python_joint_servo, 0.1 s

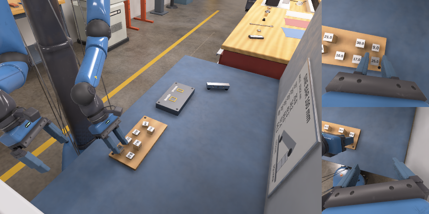R joints 27 3 108 26 -93 122, 505 -322 149, 43 27 -86, 59 -80 5, 94. L joints -47 30 51 -31 -66 -112, 557 -136 51, 53 12 -84, 22 -98 0, 36. Torso joints 838. Base. Camera 937 -380 614, -48 59 -65, 75 66 4
right.servo_j([0.469, 0.055, 1.884, 0.449, -1.630, 2.123])
right.gripper.move(0.094)
left.servo_j([-0.813, 0.523, 0.886, -0.538, -1.147, -1.949])
left.gripper.move(0.036)
torso.move(0.838)
base.move(0.000, 0.000, 0.000)

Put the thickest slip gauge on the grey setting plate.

left.servo_j([-0.812, 0.534, 0.838, -0.545, -1.114, -1.929])
